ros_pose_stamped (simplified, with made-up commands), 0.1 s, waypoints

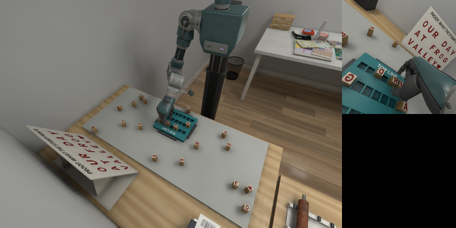R 490 -69 896, 8 -1 -100, 100 -2 8, 26, tips 15 19 124, 15 76 125, 7 44 69, -10 41 61, -21 39 55. Base. Camera 949 267 1572, -56 -38 -74, -52 85 -4
pose: {position: {x: 0.4897, y: -0.0694, z: 0.8959}, orientation: {x: 0.712, y: 0.701, z: 0.027, w: 0.032}}
gripper: {position: 0.0260}
thumb: {thumb_x: 0.0153, thumb_y: 0.0189, thumb_z: 0.1244}
index: {index_x: 0.0155, index_y: 0.0761, index_z: 0.1253}
middle: {middle_x: 0.0066, middle_y: 0.0437, middle_z: 0.0691}
ring: {ring_x: -0.0099, ring_y: 0.0412, ring_z: 0.0607}
little: {little_x: -0.0214, little_y: 0.0393, little_z: 0.0552}
base: {forward: 0.0000, left: 0.0000, turn_left: 0.000}

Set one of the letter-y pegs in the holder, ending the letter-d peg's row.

pose: {position: {x: 0.5035, y: -0.0951, z: 0.9201}, orientation: {x: 0.745, y: 0.666, z: 0.021, w: 0.031}}
gripper: {position: 0.0269}
thumb: {thumb_x: 0.0154, thumb_y: 0.0184, thumb_z: 0.1243}
index: {index_x: 0.0155, index_y: 0.0770, index_z: 0.1252}
middle: {middle_x: 0.0058, middle_y: 0.0436, middle_z: 0.0737}
ring: {ring_x: -0.0099, ring_y: 0.0392, ring_z: 0.0637}
little: {little_x: -0.0214, little_y: 0.0393, little_z: 0.0572}
base: {forward: -0.0002, left: -0.0001, turn_left: 0.000}
